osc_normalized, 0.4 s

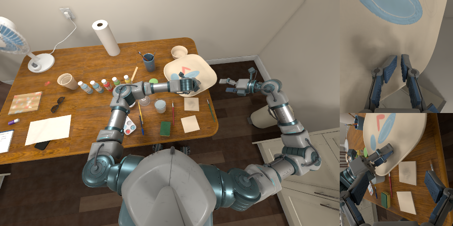R 550 -261 205, 37 70 -61, 5 -67 -74, 96. L 604 -126 121, 57 -42 -71, 47 -54 70, 17. Base. Camera 123 3 779, 36 5 -93, 12 -99 0

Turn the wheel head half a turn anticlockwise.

[0.000, 0.000, 0.000, 0.000, 0.000, 0.000, -1.00, 0.299, -0.190, 0.004, 0.010, 0.000, 0.135, 0.64, 0.000, 0.000, 0.000]
